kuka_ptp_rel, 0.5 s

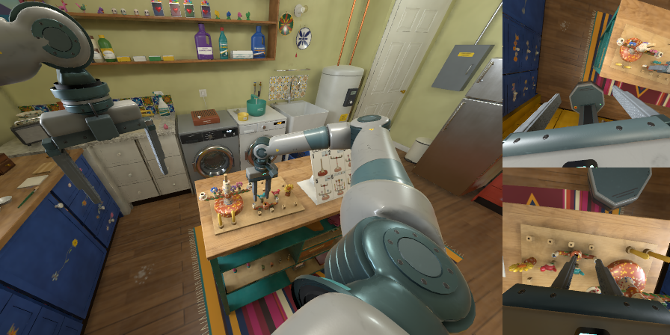R joints 99 74 -115 111 -93 74 62, 494 -476 106, -2 1 -100, 42 91 0, 47. L joints 113 8 -84 91 -67 98 -94, 519 -63 430, 0 0 -100, 0 -100 0, 128. Torso joints 801. Camera 120 -63 682, 59 -55 -59, -68 -73 0

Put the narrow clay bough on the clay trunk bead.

R: PTP_REL {A1 -1.57, A2 0.33, A3 -1.39, A4 -1.74, A5 -1.07, A6 -2.82, A7 -1.91}
L: PTP_REL {A1 -0.12, A2 0.04, A3 -0.07, A4 0.19, A5 -0.10, A6 -0.13, A7 0.09}
SET_torso({t1 1.7})
